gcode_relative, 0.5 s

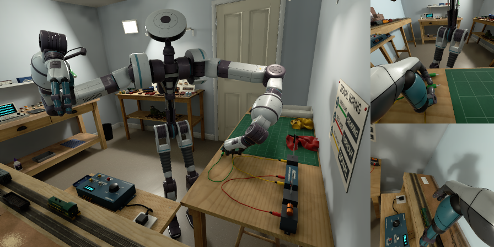R 504 -514 454, 0 0 -100, 100 0 0, 119, tips 21 -14 152, 30 130 154, 6 130 155. L 430 231 19, -39 27 -88, 52 85 3, 0, tips 24 -45 132, 27 -72 134, 9 -56 79. Base. Camera 1325 -326 616, -89 28 -35, 32 94 -8

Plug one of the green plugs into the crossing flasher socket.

T2 G91 G1 X-44.4 Y-38.5 Z65.5 A-1.9 B-3.0 C-4.5 S0.0
T2 M100 (thumb) 0.3 1.6 0.4
T2 M100 (index) 0.5 -1.0 0.6
T2 M100 (middle) 0.0 0.1 0.1
